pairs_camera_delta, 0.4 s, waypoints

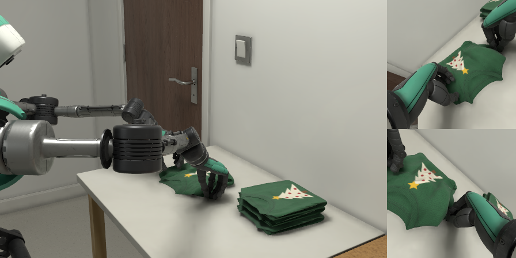R 46 187 1316, -3 93 35, 79 -20 58, 0, tips 16 39 125, 22 52 126, 3 49 125, -13 47 122, -28 49 109. L -71 117 1441, 7 96 26, -92 16 -36, 32, tips 15 -24 124, 21 -70 125, 4 -71 126, -13 -71 122, -28 -73 110. Base. Camera 593, 1 -95 -30

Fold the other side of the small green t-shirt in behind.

R: position x=+0 y=+3 z=+1 rotation rx=-0.1 ry=+0.0 rz=+0.1 grip=+1 thumb thumb_x=+5 thumb_y=+38 thumb_z=-20 index index_x=-2 index_y=-22 index_z=-10 middle middle_x=+1 middle_y=-9 middle_z=-5 ring ring_x=+0 ring_y=+0 ring_z=+0 little little_x=+0 little_y=+0 little_z=+0 | L: position x=-13 y=-17 z=+27 rotation rx=+0.6 ry=-4.2 rz=-0.5 grip=-1 thumb thumb_x=+0 thumb_y=+0 thumb_z=+0 index index_x=+0 index_y=+0 index_z=+0 middle middle_x=+0 middle_y=+0 middle_z=+0 ring ring_x=+0 ring_y=+0 ring_z=+0 little little_x=+0 little_y=+0 little_z=+0 | base forward=+0 left=+0 turn_left=+0.0
